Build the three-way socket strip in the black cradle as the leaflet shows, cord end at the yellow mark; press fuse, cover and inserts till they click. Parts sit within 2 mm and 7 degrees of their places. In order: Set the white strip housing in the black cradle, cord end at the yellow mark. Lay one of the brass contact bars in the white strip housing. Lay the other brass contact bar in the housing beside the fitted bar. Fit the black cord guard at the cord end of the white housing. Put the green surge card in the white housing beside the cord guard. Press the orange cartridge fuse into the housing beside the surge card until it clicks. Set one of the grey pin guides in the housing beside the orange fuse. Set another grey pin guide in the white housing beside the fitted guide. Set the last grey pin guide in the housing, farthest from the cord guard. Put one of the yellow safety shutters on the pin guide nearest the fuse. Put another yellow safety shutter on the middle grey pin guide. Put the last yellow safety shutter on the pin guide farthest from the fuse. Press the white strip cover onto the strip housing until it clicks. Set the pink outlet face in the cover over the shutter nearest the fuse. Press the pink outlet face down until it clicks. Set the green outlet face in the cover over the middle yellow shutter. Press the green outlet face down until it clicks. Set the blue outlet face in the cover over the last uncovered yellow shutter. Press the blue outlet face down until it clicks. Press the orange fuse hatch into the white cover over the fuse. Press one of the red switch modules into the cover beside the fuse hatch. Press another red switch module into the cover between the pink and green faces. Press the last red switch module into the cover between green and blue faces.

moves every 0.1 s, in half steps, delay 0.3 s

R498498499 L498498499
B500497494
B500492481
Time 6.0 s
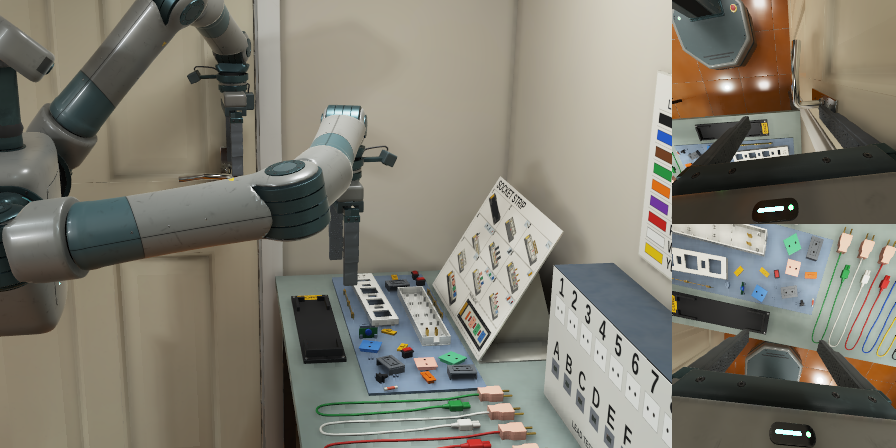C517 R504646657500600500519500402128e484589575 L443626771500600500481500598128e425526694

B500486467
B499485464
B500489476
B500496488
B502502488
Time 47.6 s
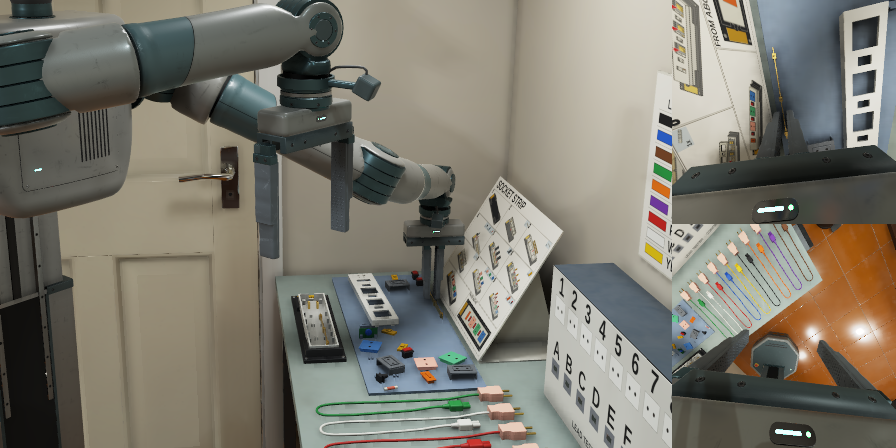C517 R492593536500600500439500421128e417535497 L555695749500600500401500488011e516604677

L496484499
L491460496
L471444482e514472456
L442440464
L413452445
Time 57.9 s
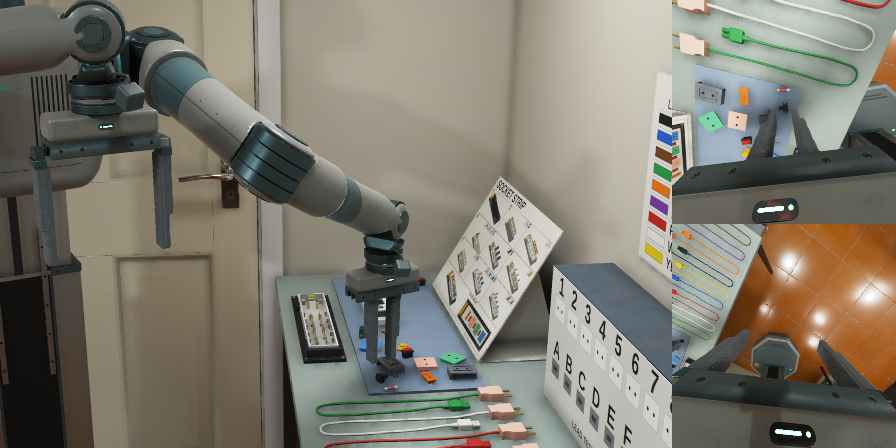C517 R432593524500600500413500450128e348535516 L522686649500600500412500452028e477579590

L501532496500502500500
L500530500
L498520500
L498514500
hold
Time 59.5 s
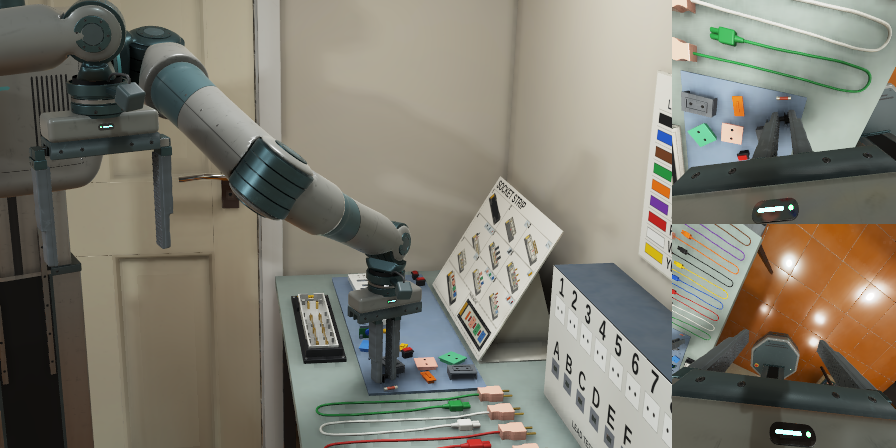C517 R432593524500600500413500450128e348535516 L523695647500600500411500454018e476585592

L476442563500482500500
L463454597500472500500
L455472622500462500500
L450486635500456500500
L449494640500452500500
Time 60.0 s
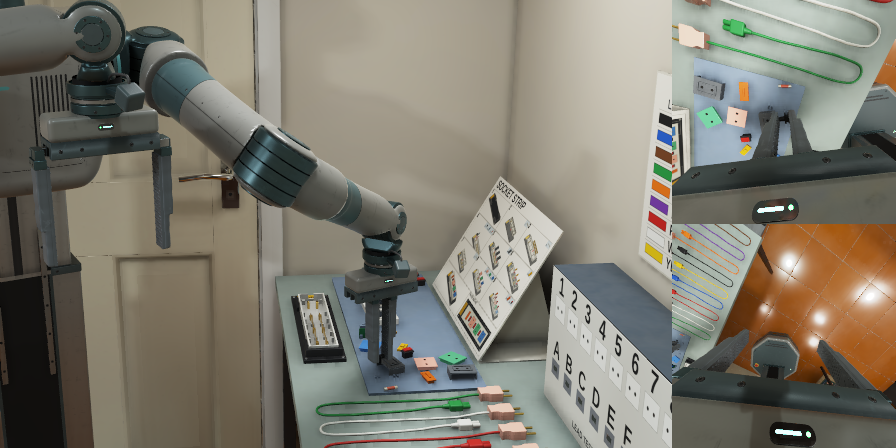C517 R432593524500600500413500450128e348535516 L522687652500600500413500450018e478580591

L449498640500448500500
L449498640500446502500
L448498638500444502500
L448498638500442502500
L446496638500442500500
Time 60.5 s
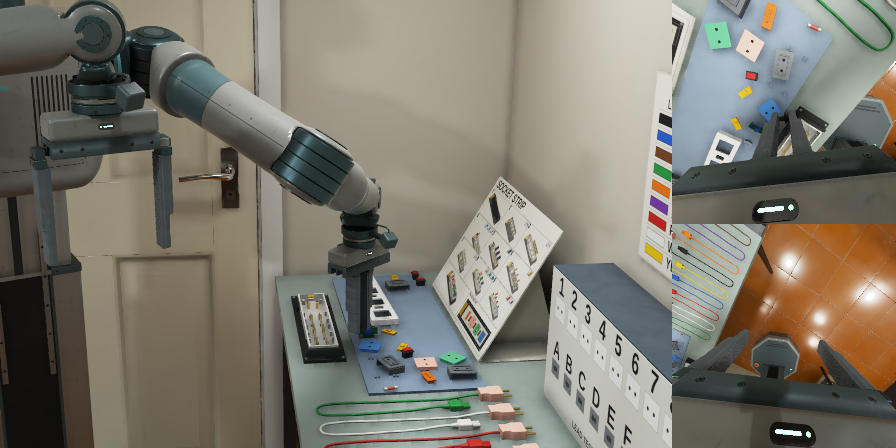C517 R432593524500600500413500450128e348535516 L512684678501600500432500426018e491583604

L447496640500442500500
L449496640500444500500e558526632
L448498638500448500500e551524638
L448498638502450500500e541522640
L449500633502456500500e535514642
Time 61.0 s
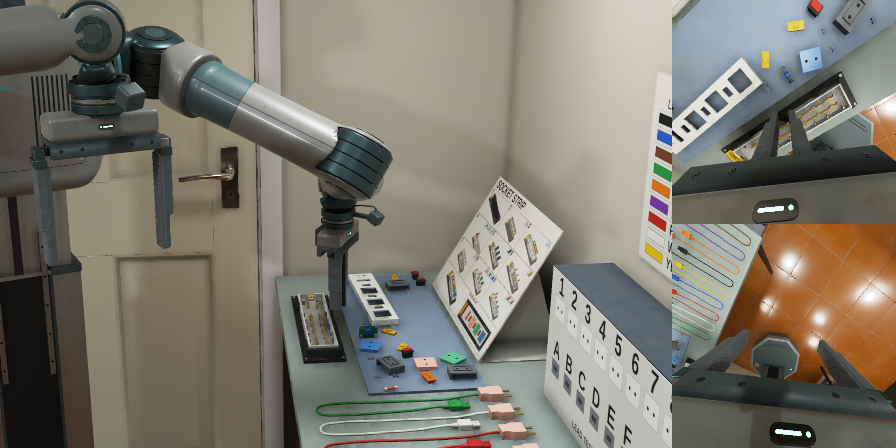C517 R432593524500600500413500450128e348535516 L501684709500600499471500404018e508588628

L452504626502460500500e526512636
L460510608500470500500e515514618
L468520584500478500500e505518589
L480520554
L488514527502494500500
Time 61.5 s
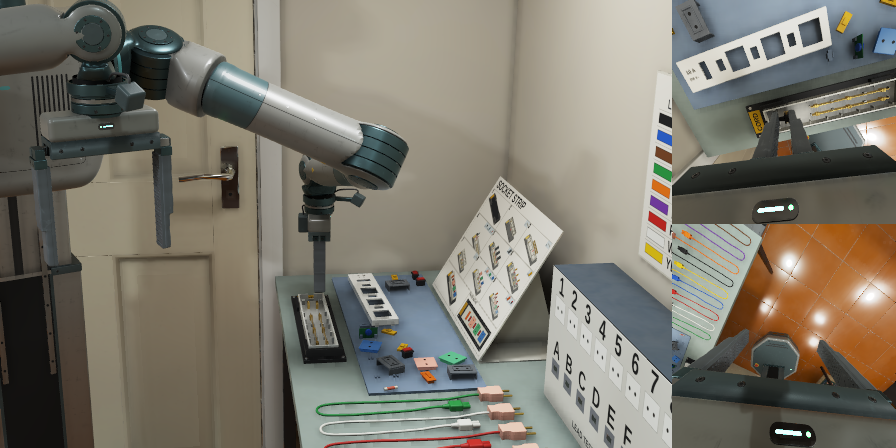C517 R432593524500600500413500450128e348535516 L491685736500600500504500400018e517592658

hold
hold
hold
hold
L496502499
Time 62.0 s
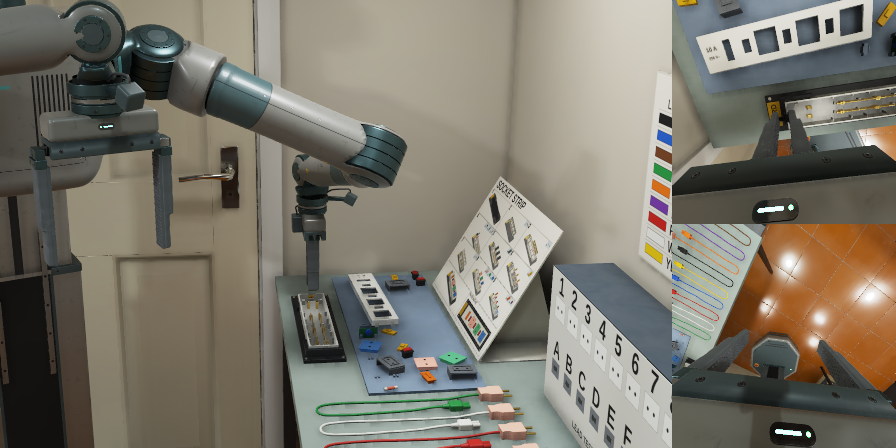C517 R432593524500600500413500450128e348535516 L488688745500600500512500401018e517595671

L494506499498500500500
L493506497
hold
L496502501
L496504501
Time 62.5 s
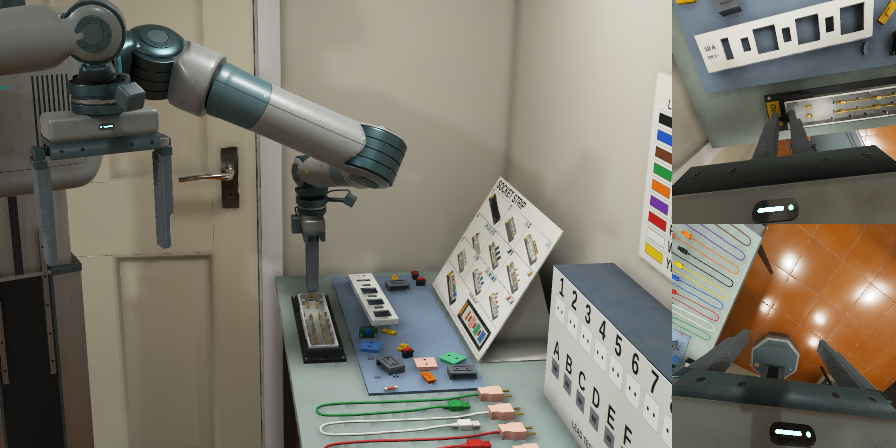C517 R432593524500600500413500450128e348535516 L488689745500600500512500401018e517595671

L498508500
L498510500
L498508500
hold
hold
